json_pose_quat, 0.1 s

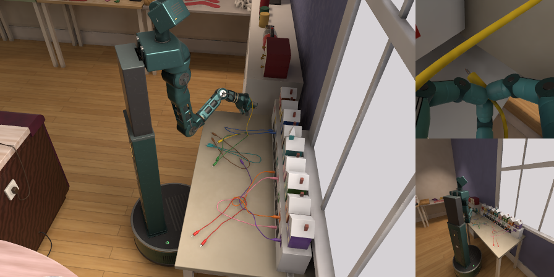R 552 130 120, 65 24 -72, -64 68 -36, 1, tips 0 -6 133, 9 5 137, -9 5 137. Base. Camera -238 -1268 1309, 26 69 -67, 94 -34 2
{"arm": {"position": [0.552, 0.130, 0.120], "rotation": [0.375, -0.400, 0.836, -0.034], "gripper": 0.001, "thumb": [0.000, -0.006, 0.133], "index": [0.009, 0.005, 0.137], "middle": [-0.009, 0.005, 0.137]}, "base": [0.000, 0.000, 0.000]}

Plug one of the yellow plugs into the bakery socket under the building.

{"arm": {"position": [0.565, 0.073, 0.117], "rotation": [0.304, -0.451, 0.825, -0.153], "gripper": 0.000, "thumb": [0.000, -0.001, 0.130], "index": [-0.003, -0.002, 0.126], "middle": [0.003, -0.002, 0.126]}}
